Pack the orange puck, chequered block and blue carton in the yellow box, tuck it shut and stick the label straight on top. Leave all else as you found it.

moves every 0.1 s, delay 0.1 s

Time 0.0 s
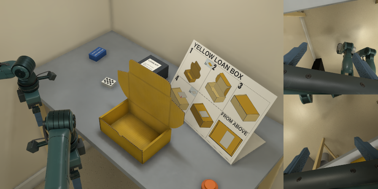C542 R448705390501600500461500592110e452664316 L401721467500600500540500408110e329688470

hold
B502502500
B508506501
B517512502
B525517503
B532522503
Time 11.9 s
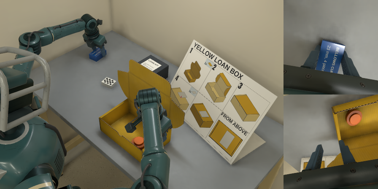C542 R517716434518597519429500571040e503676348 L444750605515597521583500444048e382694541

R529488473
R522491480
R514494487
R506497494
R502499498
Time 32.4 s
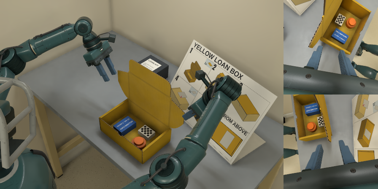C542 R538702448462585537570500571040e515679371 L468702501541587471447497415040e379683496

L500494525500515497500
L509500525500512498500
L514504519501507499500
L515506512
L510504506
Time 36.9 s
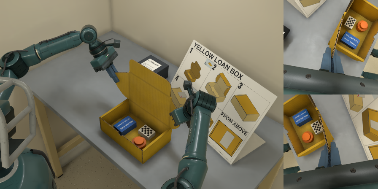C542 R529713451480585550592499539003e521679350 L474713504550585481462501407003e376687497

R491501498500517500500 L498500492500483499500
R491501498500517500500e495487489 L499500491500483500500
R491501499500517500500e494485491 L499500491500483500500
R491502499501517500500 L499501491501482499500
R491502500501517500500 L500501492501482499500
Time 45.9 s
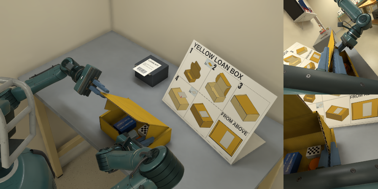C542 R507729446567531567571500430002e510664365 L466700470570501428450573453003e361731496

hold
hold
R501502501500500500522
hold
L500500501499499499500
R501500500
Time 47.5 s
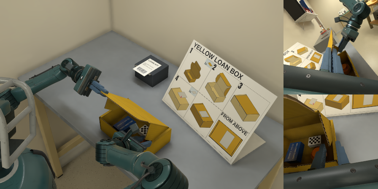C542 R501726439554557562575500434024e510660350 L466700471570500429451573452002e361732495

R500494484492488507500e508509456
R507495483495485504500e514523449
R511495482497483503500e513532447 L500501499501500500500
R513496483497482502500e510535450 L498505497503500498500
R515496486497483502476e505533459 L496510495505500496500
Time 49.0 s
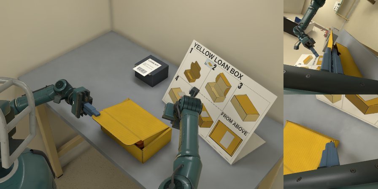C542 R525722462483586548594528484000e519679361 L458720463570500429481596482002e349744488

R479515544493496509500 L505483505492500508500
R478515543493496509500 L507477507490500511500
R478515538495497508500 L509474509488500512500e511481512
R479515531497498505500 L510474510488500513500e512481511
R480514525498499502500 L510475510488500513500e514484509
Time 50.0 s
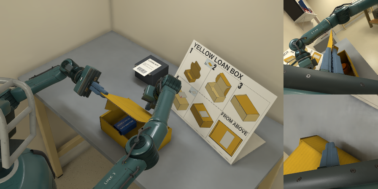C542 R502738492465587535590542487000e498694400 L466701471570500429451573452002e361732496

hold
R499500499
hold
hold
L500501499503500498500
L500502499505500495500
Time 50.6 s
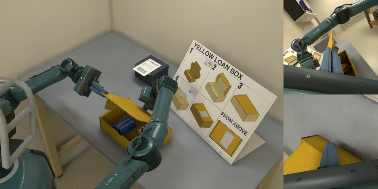C542 R501738491465587536590542487000e500693399 L466701471570500429452574453002e360732495

L500503499508500492500
L499504498511499490500
L499505498512499488500
L499506499513500487500e498506497
R500500500 L499506499513500487500e499504498
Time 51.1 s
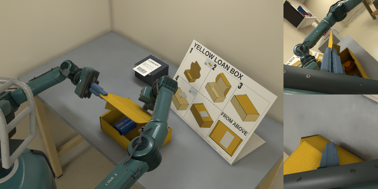C542 R501738491465587536590542487000e500693399 L465703470570500429468590469002e360736494

L499505498514499487500
L499506498514499486500
L499506499514500486500
L499506500513500487500
L500505500513500487500
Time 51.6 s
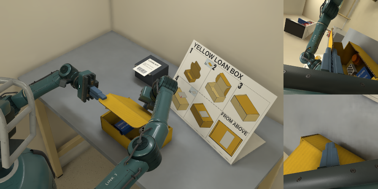C542 R501738491465587536590542487000e500693399 L465706469570500429489599490002e360740492

L500506500513500486500e501506497
L500506501513500486500e501506497
L501505501513500487500e505512494
L501504501512499488500e509515492
L501503500509499491500
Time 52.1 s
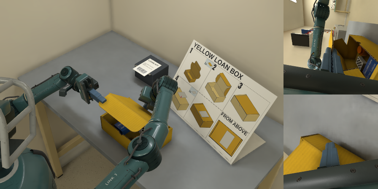C542 R501738491465587536590542487000e500693399 L465709469570501429513598514002e363745489

L500502500505500494500
L500500500501500498500
L500498500497500503500
L500496500493500507500
L500495499490500510500
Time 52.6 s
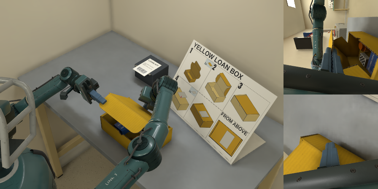C542 R501738491465587536590542487000e500693399 L465710469570501429515598516002e363746489

L500494499489500511500
L499495499490500510500
L499496500492500507500
L500497500495500505528
hold
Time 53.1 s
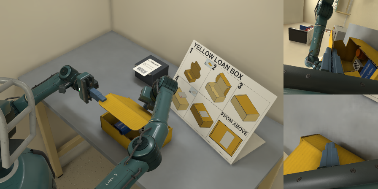C542 R501738491465587536590542487000e500693399 L465707469570500429497600498002e362743490

L500499500499500500500
hold
L500500500500500500500
hold
L499500501
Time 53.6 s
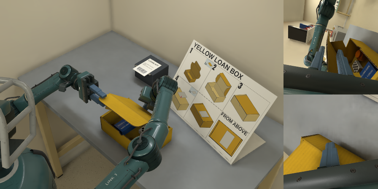C542 R501738491465587536590542487000e500693399 L465707469570500429496600496030e363743490

L495499505498500502500
L491497510496500505500e490493503
L486495516492500507500e487490504
L485493518489499508530
L490491511487498508500
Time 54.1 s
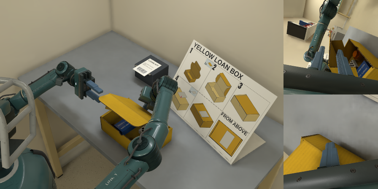C542 R501738491465587536590542487000e500693399 L459704476572498430485597482039e357740492

L497490503486497508500
L500490501485496508500
L500490500485495507500
L500490501485495507500
L500490501485496507500
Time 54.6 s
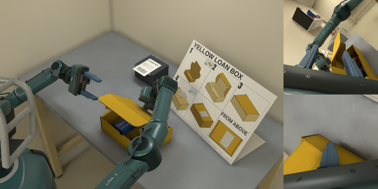C542 R501738491465587536590542487000e500693399 L458699476577490437476587457060e352739491

L500490500485496507500e495502498
L500490501485496507500e494501498
L500490501485496507500e491495500
L500490501485495507500
L500490500485495506500
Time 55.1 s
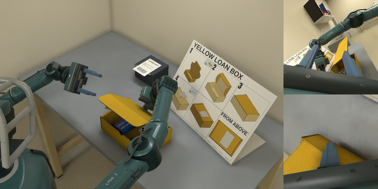C542 R501738491465587536590542487000e500693399 L458693477584484447470567432060e347737491

L501491499485496506500e495498499
L509492493486497507500
L518494484488497506500
L525498476493497503500
L528501473497499501500
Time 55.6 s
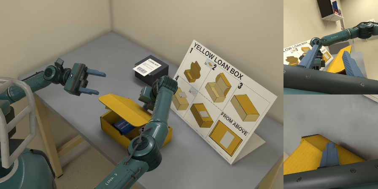C542 R501738491465587536590542487000e500693399 L466690470588482457469546417060e350734493

L523502478
L515502485
L507501493
hold
hold
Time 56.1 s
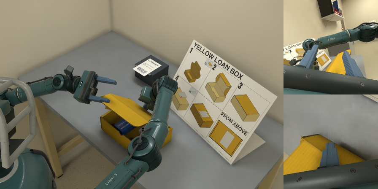C542 R501738491465587536590542487000e500693399 L473690463588482457469545417060e356732495

L500500500
L501501500
L503505501501499499500
L504510502502499498500e502509497
L502511501505500495500e503516494
L498510498509500491500
L496511496511500489500
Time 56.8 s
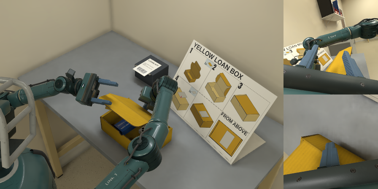C542 R501738491465587536590542487000e500693399 L474694464588479456472552419060e358739492

L497513496513501489500
L499516498514503490500
L501519499514504492500
L504521502513504494500
L507520504511503497500
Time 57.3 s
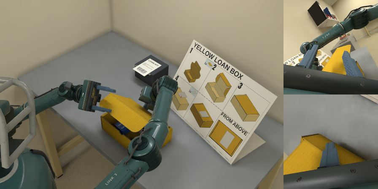C542 R501738491465587536590542487000e500693399 L473703462580477445479576438060e363753484

L510516505510500502500e505494505
L510511505510497507500
L509506504509494511500
L508503503508492513500
L507502503508491514500
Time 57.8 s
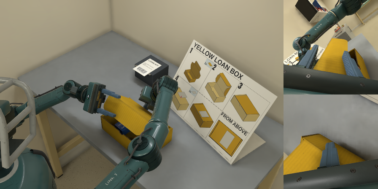C542 R501738491465587536590542487000e500693399 L477709463584494446473581449060e363743491

L507502504508491515500
L506502504508491515500
L506503505507491514500
L506505505504492515500e506470509
L506506505500494516486
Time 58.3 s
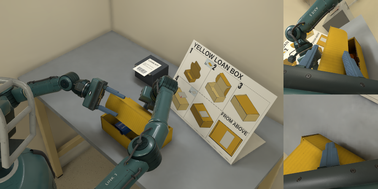C542 R501738491465587536590542487000e500693399 L480710464589524461458578453060e363724498

L505508506495496515500
L505508505492498512500
L504507504493499509500
L503505503495500506500
L502504502
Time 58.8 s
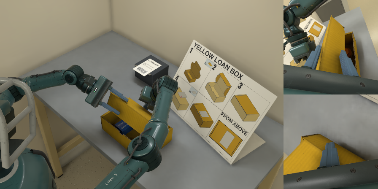C542 R501738491465587536590542487000e500693399 L482713466583539461444562444046e368721499

hold
hold
hold
L500506500500500500492
L499512500
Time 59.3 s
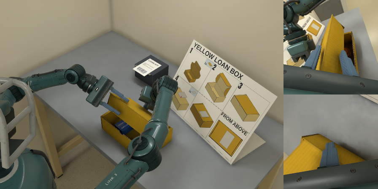C542 R501738491465587536590542487000e500693399 L482714466582540460443560444046e368721499

L498515499500501500500
L498517499
L498517499
L497517499
L497515499
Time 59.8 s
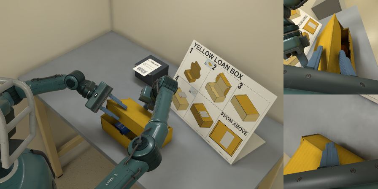C542 R501738491465587536590542487000e500693399 L481721465582539459443561444040e365725498

L497513499
L499509500
L500505501
hold
hold
L500503501498499503523
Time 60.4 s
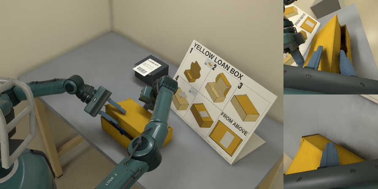C542 R501738491465587536590542487000e500693399 L480724464582539459443561445040e364726497

L499504500497499506500
L498503499495499509500
L497502498493498511500
L496502496492498512500
L496502495492498513500e508490502
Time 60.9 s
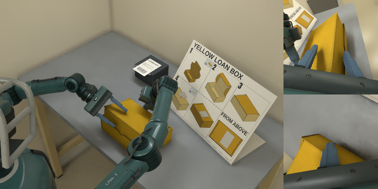C542 R501738491465587536590542487000e500693399 L478725463576548456436544437063e366724498

L497502496493499514500e511489502
L498504497494499515500e511490502
L498508498494499513500
L499511498495499510500
L499514498497499507500
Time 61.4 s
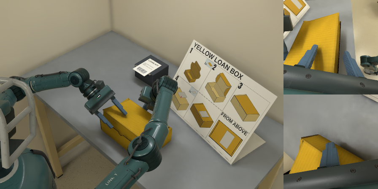C542 R501738491465587536590542487000e500693399 L477728462565559452430521432063e371720499

L499515499499500504500
L499514499
L500512500
L500508500
hold
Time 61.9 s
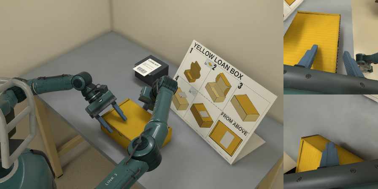C542 R501738491465587536590542487000e500693399 L477733461563561451429518431063e371722498

hold
hold
R501492500 L500492500
R502482500 L499483502
R504471496 L492475509501499500500
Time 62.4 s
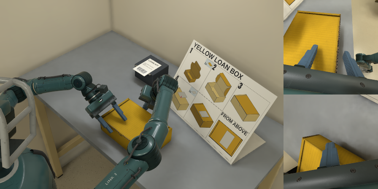C542 R501734491465587536590542487000e499691399 L477730462563561451429518431063e372720499

R508467488 L484473519504498499500
R515474474e519479474 L479480529508496498500e475485502
R520484462 L480490536511494497468e472487501
R523490456500499501500 L491498535513493497500
R522491456 L503502531515492497500
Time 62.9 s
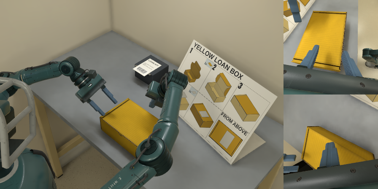C542 R510722476465586536590542487000e510682383 L468722477569565467437532429048e361714500

R521492458 L509504529516492496500
R519493463 L509503528515492496500
R514495472 L508503528515492496500
R509497482 L508503528516492496500
R505498491 L508502528516491496500
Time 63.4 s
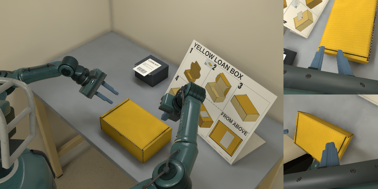C542 R519718458464586536590542488000e518680366 L473723493576565498450556434031e360713500

L507502527515491496500
R500500500 L507501526515492496500
L507502527515492497500
L507501527516492496500
L507501526516492496500
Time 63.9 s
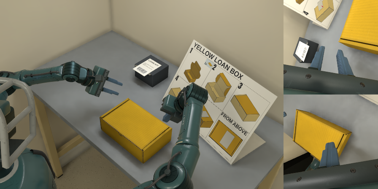C542 R519718458464586535590542488000e518680366 L477724510578554531466579449031e361714500

L507501526515492496500e505502500
L507500527515491496500
L506500527516491496500
L506501527516492496500
L507500528516492496500
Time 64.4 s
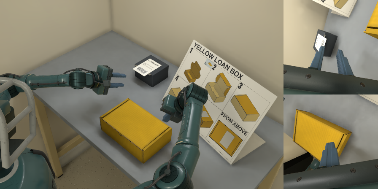C542 R519718458464586535590542488000e518680366 L480724523575537554478592468031e365717499

L508500528515492496500
L511505527513493497500
L514510526510495498500
L513512521505497499500
L510511514
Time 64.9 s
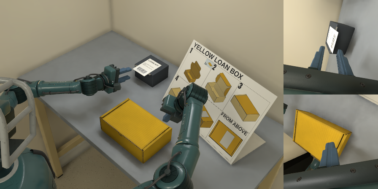C542 R519718458464586535590542488000e518680366 L486728537570522568484598485031e373723498

L506506506
hold
hold
hold
L505502504
L510504508
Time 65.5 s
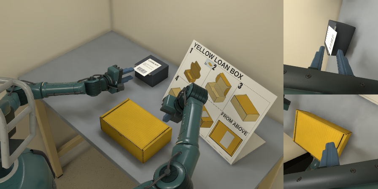C542 R519718458464586535590542488000e518680366 L488729539570522568485598485031e375724498

L513504510
L513504511
L511503510
L508503508
L505502505
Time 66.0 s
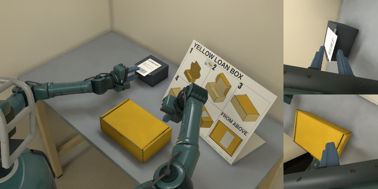C542 R519718458464586535590542488000e518680366 L495731544570522568485598485031e382725496

hold
hold
L499500500501500500470
L499500500
hold
